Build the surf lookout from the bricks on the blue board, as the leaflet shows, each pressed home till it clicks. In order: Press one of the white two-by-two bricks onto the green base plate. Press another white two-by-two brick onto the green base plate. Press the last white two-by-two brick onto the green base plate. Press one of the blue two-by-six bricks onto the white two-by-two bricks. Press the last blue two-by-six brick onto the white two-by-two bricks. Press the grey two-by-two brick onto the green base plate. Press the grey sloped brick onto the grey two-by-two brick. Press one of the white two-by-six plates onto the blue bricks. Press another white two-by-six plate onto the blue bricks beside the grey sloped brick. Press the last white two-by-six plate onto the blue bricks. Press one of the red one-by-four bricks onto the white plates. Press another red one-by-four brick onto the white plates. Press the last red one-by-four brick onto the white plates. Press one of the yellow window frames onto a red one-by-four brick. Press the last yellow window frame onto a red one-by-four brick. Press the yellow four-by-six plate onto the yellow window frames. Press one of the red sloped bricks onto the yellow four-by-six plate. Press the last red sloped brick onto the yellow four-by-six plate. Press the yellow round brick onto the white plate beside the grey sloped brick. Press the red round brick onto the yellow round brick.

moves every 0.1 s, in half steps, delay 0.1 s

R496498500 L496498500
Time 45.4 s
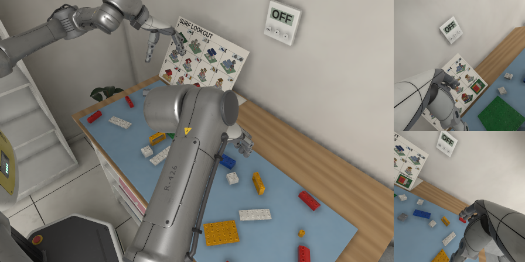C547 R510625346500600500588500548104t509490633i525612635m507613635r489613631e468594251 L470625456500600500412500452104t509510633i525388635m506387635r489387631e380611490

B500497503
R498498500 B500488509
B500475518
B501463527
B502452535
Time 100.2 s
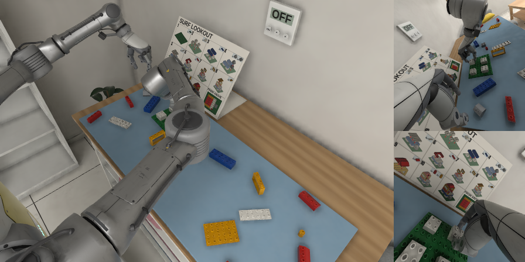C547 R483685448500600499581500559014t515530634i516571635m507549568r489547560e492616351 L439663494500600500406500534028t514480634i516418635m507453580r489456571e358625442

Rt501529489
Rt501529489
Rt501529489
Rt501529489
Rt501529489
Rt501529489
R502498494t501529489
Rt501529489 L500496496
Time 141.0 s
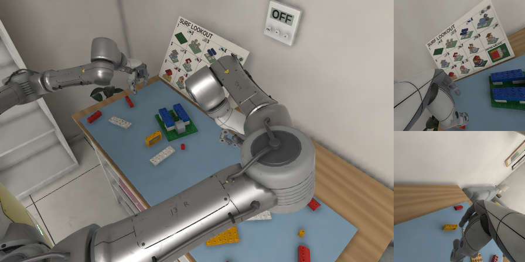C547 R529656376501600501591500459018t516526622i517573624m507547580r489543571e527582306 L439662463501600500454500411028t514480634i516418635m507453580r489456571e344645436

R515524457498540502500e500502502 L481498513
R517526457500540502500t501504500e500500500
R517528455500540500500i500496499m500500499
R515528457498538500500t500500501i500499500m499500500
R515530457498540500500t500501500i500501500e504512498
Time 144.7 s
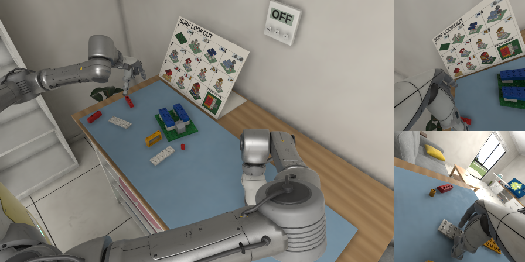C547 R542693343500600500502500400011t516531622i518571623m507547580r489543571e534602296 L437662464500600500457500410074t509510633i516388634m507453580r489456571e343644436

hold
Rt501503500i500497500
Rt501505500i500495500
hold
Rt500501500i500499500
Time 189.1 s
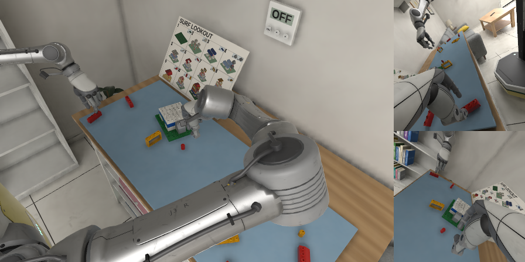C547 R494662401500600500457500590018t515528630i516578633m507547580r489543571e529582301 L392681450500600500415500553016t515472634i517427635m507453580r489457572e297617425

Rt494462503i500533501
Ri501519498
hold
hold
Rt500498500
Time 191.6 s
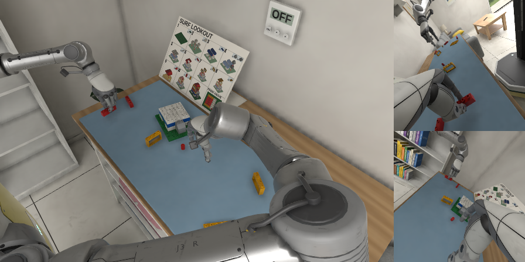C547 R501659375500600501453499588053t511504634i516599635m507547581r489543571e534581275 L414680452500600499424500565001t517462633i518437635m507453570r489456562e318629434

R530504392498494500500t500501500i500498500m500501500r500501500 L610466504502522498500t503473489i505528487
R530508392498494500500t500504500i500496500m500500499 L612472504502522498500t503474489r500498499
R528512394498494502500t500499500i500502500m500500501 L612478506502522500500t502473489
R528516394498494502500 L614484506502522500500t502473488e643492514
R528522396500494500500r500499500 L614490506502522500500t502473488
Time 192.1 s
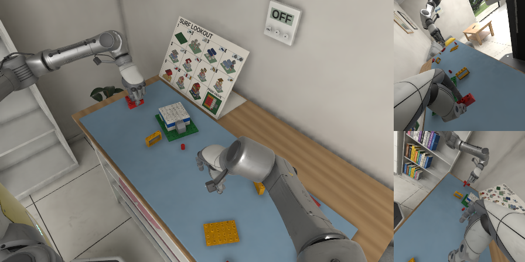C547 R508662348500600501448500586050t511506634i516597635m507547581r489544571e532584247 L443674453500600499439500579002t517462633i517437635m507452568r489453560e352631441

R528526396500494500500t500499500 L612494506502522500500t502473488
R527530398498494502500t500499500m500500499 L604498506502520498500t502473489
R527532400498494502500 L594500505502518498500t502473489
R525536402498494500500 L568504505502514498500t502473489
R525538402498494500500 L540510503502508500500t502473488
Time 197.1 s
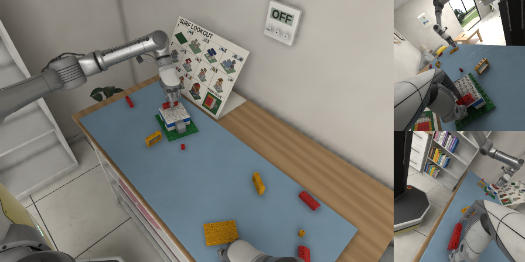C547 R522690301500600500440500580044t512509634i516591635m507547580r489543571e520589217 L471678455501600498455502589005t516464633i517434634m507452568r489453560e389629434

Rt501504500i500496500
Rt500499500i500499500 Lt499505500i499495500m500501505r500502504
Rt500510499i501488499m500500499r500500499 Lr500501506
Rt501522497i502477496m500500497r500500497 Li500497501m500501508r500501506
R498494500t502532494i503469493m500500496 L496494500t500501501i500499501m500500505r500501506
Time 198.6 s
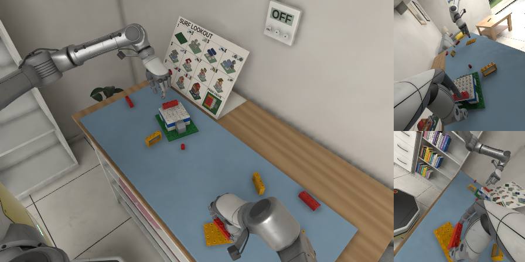C547 R514676332500600500444500583038t512513634i517586635m507548569r489545561e530589238 L458670461500600499420501560016t515472634i516427636m507453580r489457571e360629441

R470472608500506500500t502533494m500501499r500502499 L457510515500462500500
R470472608502506498500t502533494 L457510515500462500500
R470474608t502533494 L459510515500460500500
R470476608502504500500t502533494 L459510515500460500500
R470480608502506500500t502533494 L459510515500460500500
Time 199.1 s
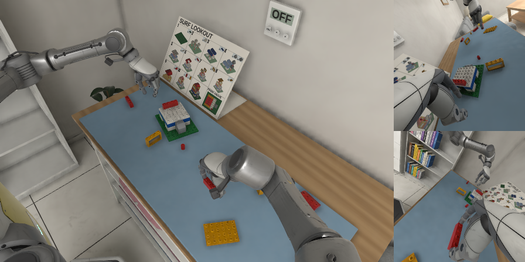C547 R507669360500600500447500585038t512513634i517586635m507549568r489547560e535587265 L447673465500600499404500528016t515472634i516427636m507453580r489457571e343631440

R470484608502506500500t502533494 L459510515500460500500
R470486608502506498500t502533494 L459510513500460500500
R470488610502506498500t502533493 L459508513502460500500
R470492610502506498500t502533493 L459508513502460500500
R472496608t502533494 L459510515502460500500
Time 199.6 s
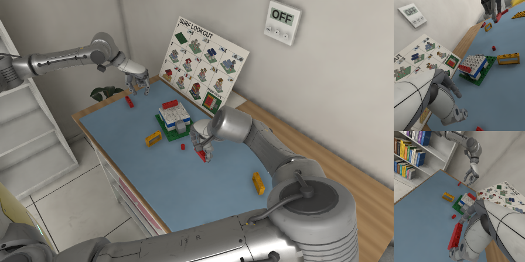C547 R499666389500600499452500588038t512513634i517586635m507549568r489547560e532585294 L437676469500600499400500492016t515472634i516427636m507453580r489457571e329632437

R472496608502504500500t502533494 L459512513500462500500
R472498608502506500500t502533494 L461514513500462500500
R472500610502506498500t502533493 L463514511502462500500
R472500608502506498500t502533493 L465512512502464500500e477506490
R472498608504506498500t502533494 L473510508500472500500
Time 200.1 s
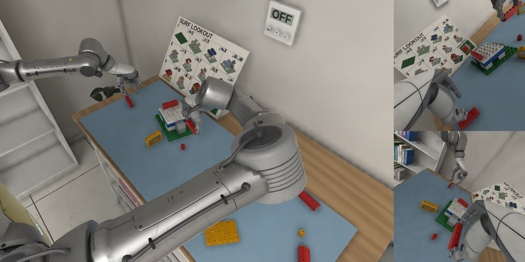C547 R492666418500600499456501590038t512513634i517586635m507549568r489547560e521589320 L427680474501600500409500458016t515472634i516427636m507453580r489457571e319633434

R474498608504506498500t502533494 L482506505500482502500
R474502610504506498500t502533494
R474508604502506500500t502533493 L496500498502498500500
R477518591t502533493
R483530571504504498500t502533493 L500498498500500500500
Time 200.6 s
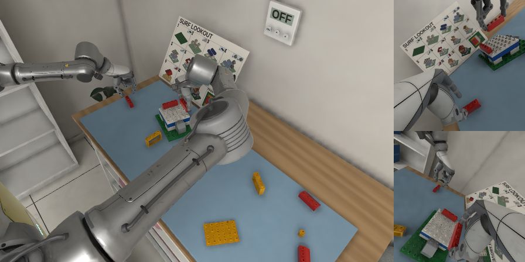C547 R485667447499600498460501592038t512513634i517586635m507549568r489547560e503600343 L423681475500600500414500448016t515472634i516427636m507453580r489457571e317634433

R491538539t502533494
R501538512t502533494 L500496496
R504526496t502533494
Rt502533493
Rt502533493
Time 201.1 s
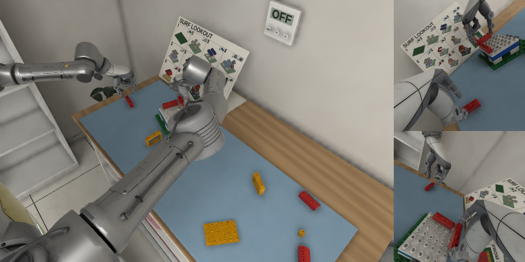C547 R483675455500600500461500592038t512513634i517586635m507549568r489547560e497608348 L423681475500600500414500448016t515472634i516427636m507453580r489457571e317633433

Rt502533493 L500498498
Rt502533494
Rt502533494
R502498494t502533494
R503498492t502533493 L502498494
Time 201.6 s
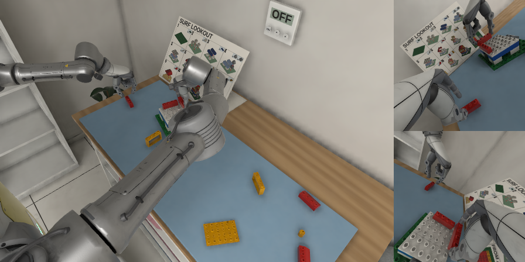C547 R483675455500600500461500592038t512513634i517586635m507549568r489547560e498608348 L423681475500600500414500448016t515472634i516427636m507453580r489457571e318634433

R501498492t502533493
Rt502533493 L502496496
Rt502533494 L500496498
Rt502533494
R498498496t502533494
R496500496498500500500t502533493
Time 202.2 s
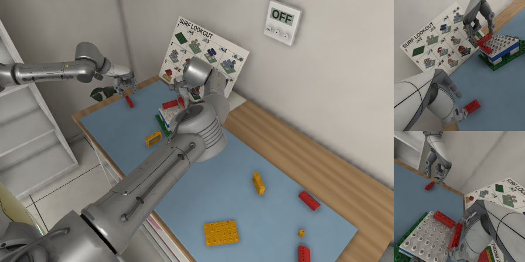C547 R483675454500600500461500592038t512513634i517586635m507549568r489547560e498607347 L424681475500600500414500448016t515472634i516427636m507453580r489457571e318634433

R492502495t502533493
R492502495t502533493
R494502496500500502500t502533494
R498502496t502533494
R498504496t502533494
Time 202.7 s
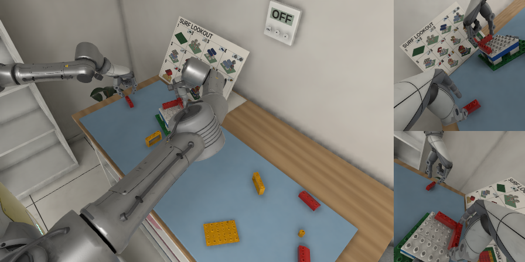C547 R482676454499600499461500592038t512513634i517586635m507549568r489547560e497608348 L424681475500600500414500448016t515472634i516427636m507453580r489457571e318634433

Rt502533493
R498498496t502533493
Rt502533493
R500498494t502533493
R502498494t502533493
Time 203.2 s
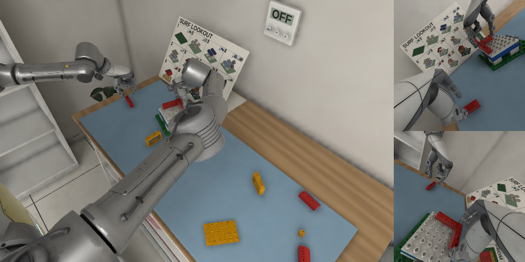C547 R482676454499600499461500592038t512513634i517586635m507549568r489547560e497608348 L424681475500600500414500448016t515472634i516427636m507453580r489457571e318634433

R502498496t502532494
R500498498t502532494
R498500500t502532494
R498506498t502533493
R498512494t502532494
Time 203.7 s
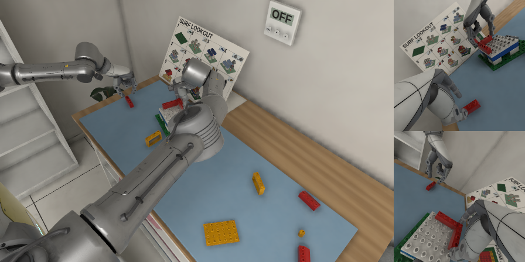C547 R482676455499600499461500592038t512513634i517586635m507549568r489547560e497609348 L424681475500600500414500448016t515472634i516427636m507453580r489457571e318634433

R500518494t502532494
R500522494t502532494
Rt501532494
Rt501532494
Rt501532494i503468493
Rt501532494
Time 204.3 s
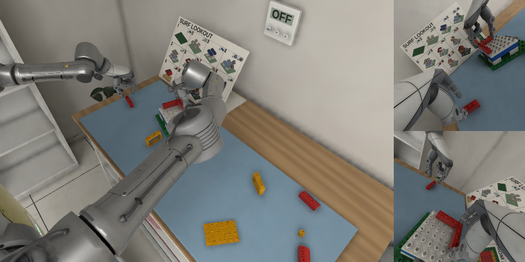C547 R482677454499600500461500592038t512513634i516586635m507549568r489547560e497610348 L424681475500600500414500448016t515472634i516427636m507453580r489457571e318634433

R500512496t501521497i502479497 L502504498
R500506496t500505500i500495500 L500522498
R500500496t500499500i500501500 L498538500t501497500i500504500
R500498496 L498542500t501495500i500506500
L500532496t501495500i500507500
Rt500499500i500501500 L500516494502498500500t501496500i501506500
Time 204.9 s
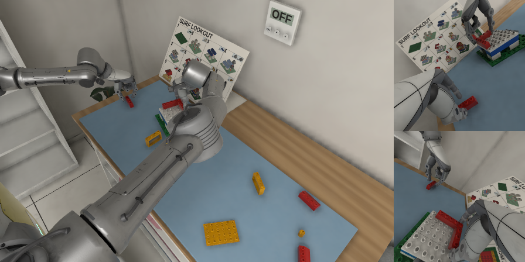C547 R482678455499600499461501592042t512510634i516588635m507549568r489547560e497610348 L424689475500600499414500448010t515469634i516431636m507453580r489457571e318638432

Rt499497500i500503500 Lt501496500
Rt499494500i500508500m500499505r500498504 Li501505499
Rt500498500i500505500m500499506r500498505 Lt501488496i502514495m500500499r500500498
Rt500497500i500505500m500500506r500497507 Lt502477492i504524490m500500496r500500497
Rt500498500i500503500m500500506r500499506 Lt503470487i505529486r500500497
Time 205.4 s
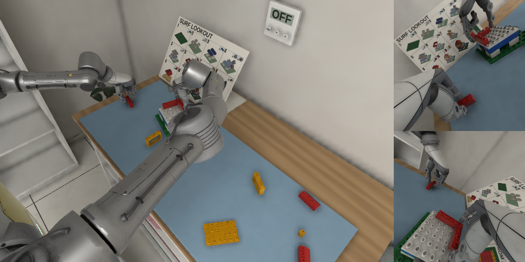C547 R482677454499600499461500592049t511506634i516595635m507548573r489545564e497609348 L424690475500600500415500448003t516464634i518438635m507453579r489457570e318639432

Rm500499506r500499505 Lt503471488m500500497r500500497
R500492494t500499500r500500503 L500492498t503471488i503529486m500500497r500500497
R503474490r500500502 L502478496t503471488m500500497r500500497
R512458479m500500501 L511464489500502500500t503471488m500500497r500500497
R529456456500502500500 L532460474t504471487m500500497r500499497
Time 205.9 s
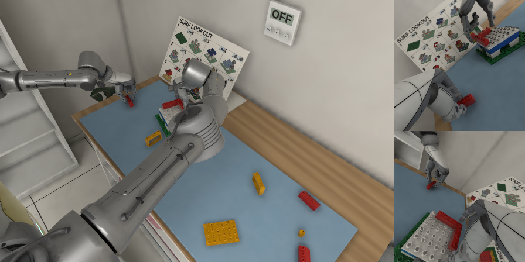C547 R483674454499600499461500592051t511505634i516597635m507547579r489544571e499606346 L424688475500600500415500448002t516464634i517438635m507453573r489457565e319637432

R549466433500506500500 L553464458500504500500t504471487m500500497r500499497
R564480416500508500500 L572464445t503471488m500500497r500499497
R571488407500508500500 L583462438500504500500t503471488m500499497r500499498
R571492405500506500500 L585460436500506500500t503471488
R571494405498506502500 L583460436500506500500t503471488m500499498r500498499
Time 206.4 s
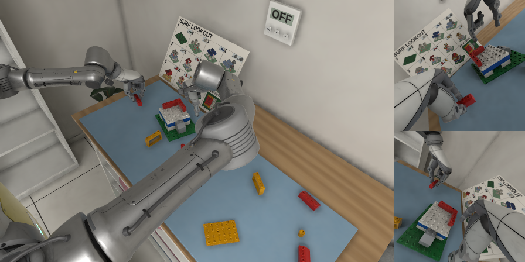C547 R497668435500600500466500594051t511504634i516597635m507547580r489544571e517594327 L440678463500600500413500450002t516463634i517438635m507452569r489455561e333639436

R571496403498508502500 L583462434500506500500t503471488
R573496403498508502500 L583468436t503471488
R573500403498508500500 L572482445500504500500t503471488
R573502403498506500500 L555498456t503471488e560506500
R571506405498506500500 L532514474t503471488
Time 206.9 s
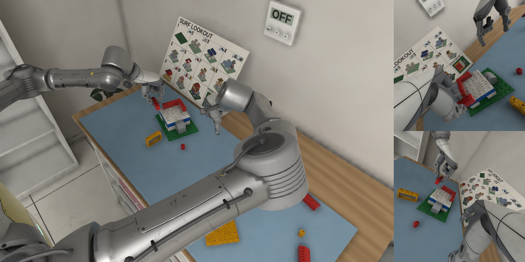C547 R515668411500600500473500596051t511504634i516597635m507547580r489544571e530589304 L460672448500600500411500454002t516463634i517438635m507452567r489453560e352641438

R569510407498508500500 L513522487t503471488
R569516407498508500500 Lt503471488
R569520407500508502500 Lt503471488
R569524407500508502500 L498498500t503471488
R569528411500506500500 Lt503471488
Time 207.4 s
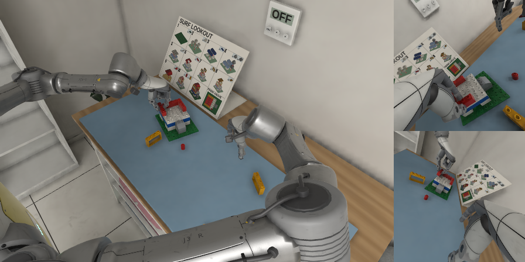C547 R533672388500600501479499598051t511504634i516597635m507547580r489544571e536592280 L463675445500600500411500454002t516463634i517438635m507452567r489453560e353643437

R564528416498506500500 Lt503471488
R556528426498506500500 Lt503471488
R540524445 Lt503471488
R525518464500504500500 Lt503471488
Lt503471488
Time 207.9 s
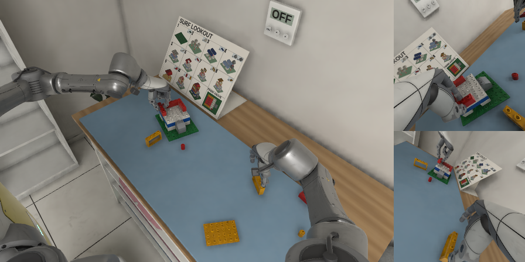C547 R547679369500600500484500599051t511504634i516597635m507547580r489544571e537597266 L464675445500600500411500454002t516463634i517438635m507452567r489453560e353643437

R500500496 Lt503471488
Lt503471488
R498498500 Lt503471488
Lt503471488
Lt503471488
R496496502 L496498500t503471488
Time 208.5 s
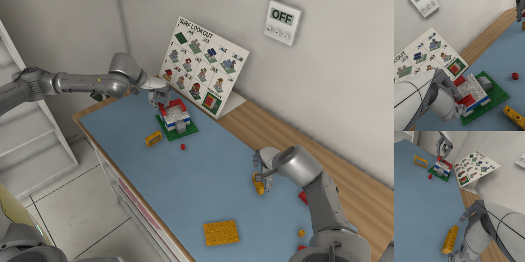C547 R548679368500600500485500599051t511504634i516597635m507547580r489544571e537597266 L464675445500600500411500454002t516463634i517438635m507452567r489453560e353643437

Lt503471488
R496498502 Lt503471488
Lt503471488
Lt503471488
Lt502471488
L500502500500500498500t502471488
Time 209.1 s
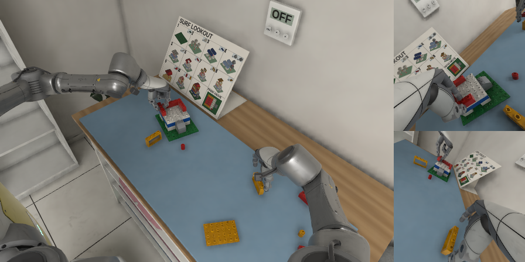C547 R548679369500600500485500599051t511504634i516597635m507547580r489544571e537597266 L463675445500600500411500454002t516463634i517438635m507452567r489453560e353643437

L504504502502500496500t502471488
L504506500502500496500t502471488
L502506500t502471488
L498504500t502471488
Lt502471488
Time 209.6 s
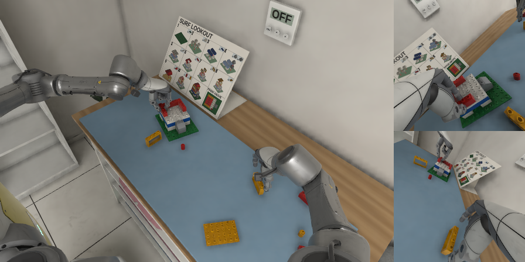C547 R548679369500600500485500599051t511504634i516597635m507547580r489544571e537597266 L464677446502600501411502454002t516463634i517438635m507452567r489453560e353644437

Lt502471488
L496500498t502471488
L498500498t502471488
L500498498t502471488
L502498500t502471488
L500498502t502471488
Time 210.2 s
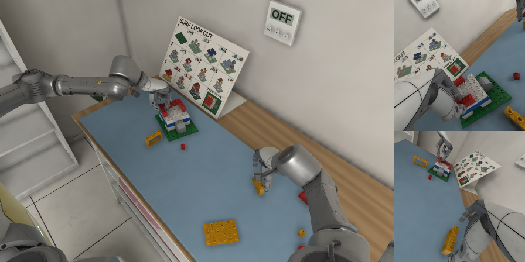C547 R548679369500600500485500599051t511504634i516597635m507547580r489544571e537597266 L464677446502600501411502454002t516463634i517438635m507452567r489453560e353645437

L498502502t502471488
L496508500t502471488
L496514498t502471488
L496520498t502471488
L496522498t502471488
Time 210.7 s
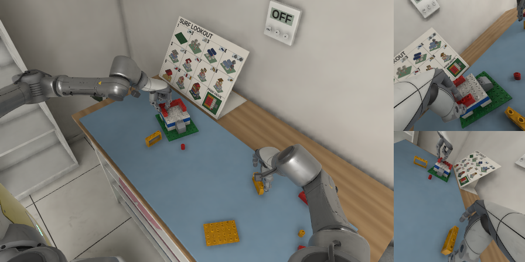C547 R548679368500600500485500599051t511504634i516597635m507547580r489544571e537597266 L465677446502600501411503454002t516463634i517438635m507452567r489453560e353645436

Lt502471488
Lt502471488
Lt502472488
Lt501473489i505528486
R498510500 L496510500t500487496i502514495
R498528502i500499500 L496502500t500501500i499500500
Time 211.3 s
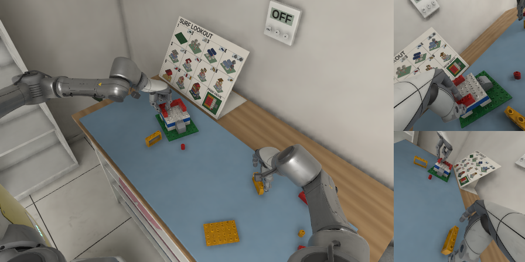C547 R548680368500600500485500599051t511504634i516597635m507547580r489544571e537598267 L464678446503600501411503454002t516463634i518438635m507452567r489453560e353645436

R498540502t501503500i500496500 L498500500i499500500
R498540500t501505500i500494500 Li500499500
R498526498i500494500 Lt500500499
R496510498500500498500t501505500i500494500 Lt500500499i500499500
Rt501504500 Lt499504500i499494500m500500501r500501501
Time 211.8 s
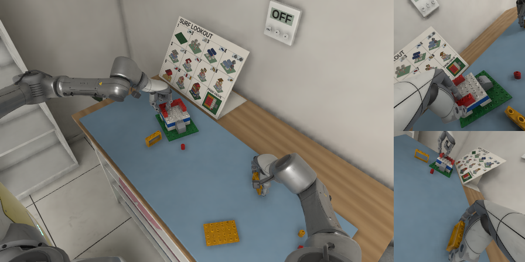C547 R548688369500600500485500599043t512510634i516590635m507547580r489544571e537603268 L465678446502600501411502454006t516466633i517435636m507452567r489453560e353645436

Rt501504500 Lt499503501m500501505r500502505
Rt500499500 Lt499504501i499494500
Rt500511499i501486499m500500499r500500499 L498498498t499504501i500495500m500503505r500502507
Rt501524497i502475496m500500496r500500497 Lm499500506r500501505
Rt502533494i503469493 Lm499500505r500501505
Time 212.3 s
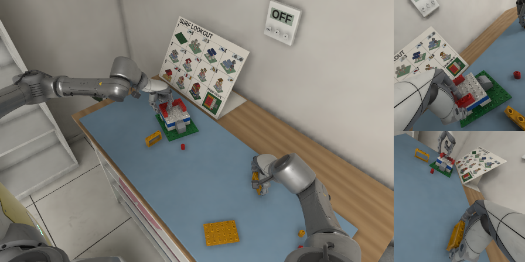C547 R548688369500600500485500599039t512512634i517586635m507547578r489544570e537602268 L464678446502600501411502454015t515472635i516427636m507454574r489456568e353645436

Rt502532494m500500497r500500497 Lm500499504
Rt502533494i503469493m500500497r500500497
R498486500t502533494m500500497r500500497 L496486498500498500500m500500502r500500501
R498468502t502533494m500500497r500500497 L496470494t500499500i500501500m500500502
R485458515500498500500t502533494m500500497r500501497 L494460477500494500500t500502500i500498500
